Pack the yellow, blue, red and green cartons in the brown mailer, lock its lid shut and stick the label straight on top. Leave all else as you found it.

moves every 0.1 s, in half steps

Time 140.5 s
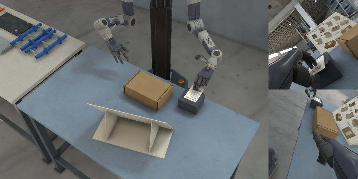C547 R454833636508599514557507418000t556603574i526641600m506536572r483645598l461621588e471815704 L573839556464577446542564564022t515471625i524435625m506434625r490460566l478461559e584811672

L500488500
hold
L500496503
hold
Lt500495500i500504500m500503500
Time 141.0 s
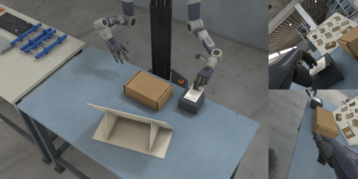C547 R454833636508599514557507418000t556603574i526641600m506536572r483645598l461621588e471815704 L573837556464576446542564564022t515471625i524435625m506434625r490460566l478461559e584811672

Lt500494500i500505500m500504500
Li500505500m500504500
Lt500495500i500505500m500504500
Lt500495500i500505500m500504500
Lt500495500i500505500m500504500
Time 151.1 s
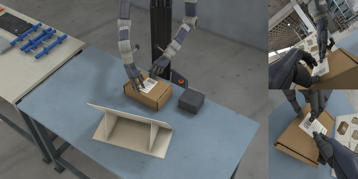C547 R474834576464592512567535435000t556603574i527645595m506536572r483645598l461621588e466795659 L509832580460576449540565565025t514476625i524436626m507436625r490460566l479461559e577815689

L513500519t500502501
L508502512t500501500
Lt500499500
hold
Lt501498499
Lt501498499
Lt501497499
L500500500t500497500
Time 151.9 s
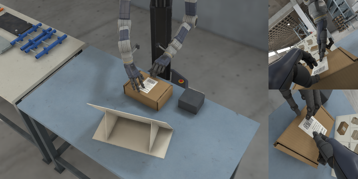C547 R474834576464592512568535435000t556603574i527645596m506536572r483645598l461621588e466795659 L511832582460576449541564565022t515473625i524436626m507436625r490460566l479461559e578815692

L500500497
Lt500498500
L500500500
hold
hold
R493510523 L524468505t500508500i499492500m500492500
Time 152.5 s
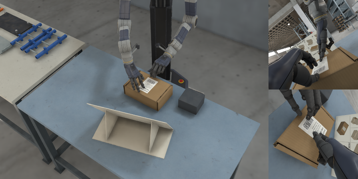C547 R474834577464592512568535435000t556603574i527645596m506536572r483645598l461621588e466795659 L511832582460577450541564565019t515470625i524436626m507436625r490460566l479461559e578815692

R494510540 L550440509t500516500i499484500m500484500
R505510549 L566438497t500516500m500485500
R521508552 L572450481i500491500
R529508552 L578460465
R532510552 L578468456
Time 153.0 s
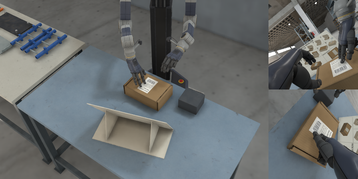C547 R478834588463592512566535434000t556603574i521645596m506536572r483645598l461621588e467802667 L530818576460576449540564565052t515487625i523420626m507420625r490460566l479461559e578815692

R533510550 L577470453
R533510544 L578470456
R537508524 L579470457
R541508501 L572472459
R537510482 L543482474
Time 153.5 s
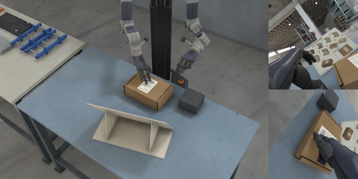C547 R487834592463592512566535434000t556603574i520642598m506536572r483645598l461621588e470804671 L550810564460576449540564565052t515487625i524420626m507420625r490460566l479461559e580813679

R526512470 L515494492
R502512464
R480512462
R467514461
R463512457
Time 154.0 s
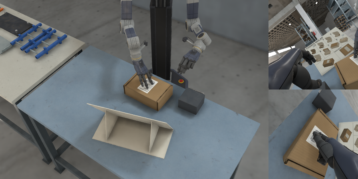C547 R485834581464592512568535436000t556603574i531645595m506536572r483645598l461621588e470798663 L551810564460576449540564565052t515487625i524420626m507420625r490460566l479461559e580813678

R462512459
R462510462
R460510463
R462510464
R473510479
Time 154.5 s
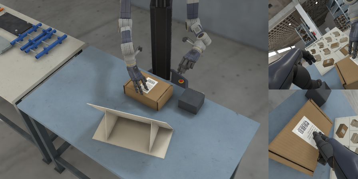C547 R477834570464592512568535436000t556603574i531645594m506536572r483645598l461621588e468790654 L551810564460576449540564565052t515487625i524420626m507420625r490460566l479461559e580813678

hold
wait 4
L497500500
hold
hold
R482474524505506507500
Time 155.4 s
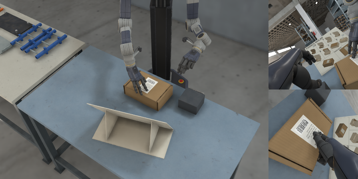C547 R477834570463592512568535436000t556603574i530645595m506536572r483645598l461621588e468790653 L551810564460576449540564565052t515487625i524420626m507420625r490460566l479461559e580813678

R468442546506508505500
R460440568506512500500
R454458587505516494500
R450466594507518492500
R450468594507518492500
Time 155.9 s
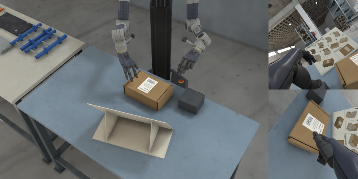C547 R465821591469593520561535429000t556603574i526641600m506536572r483645598l461621588e463798663 L550810564460576449540564565052t515487625i524420626m507420625r490460566l479461559e580813678

R451470593508518491500
R451472590508518491500
R453472589507516492500
R454472584507516492500e476516534
R469482558505512494500e472508523
